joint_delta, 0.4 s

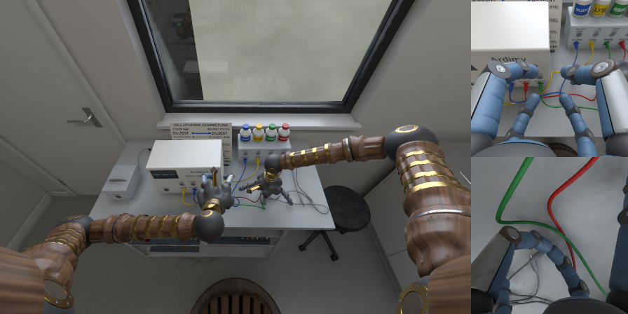R joints 35 80 -128 100 70 -56 92, 587 -158 847, 0 0 -100, 95 -31 0, 0, tips 0 -8 164, 136 0 166, 0 7 164, -131 0 168. L joints 54 48 -126 141 -18 -101 -145, 527 69 1074, 82 0 -57, 41 -71 58, 56, tips 0 38 179, 38 0 179, 0 -38 179, -38 0 179. Torso joints 505. Base. Head 0 50. Camera 114 0 1745, 64 0 -77, 0 -100 0

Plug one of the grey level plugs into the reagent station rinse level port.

R505522507523514493505500t500509493i492500505m500487490r514500508 L500500501500500500500499i500500500m500500500r500500500 B500500500
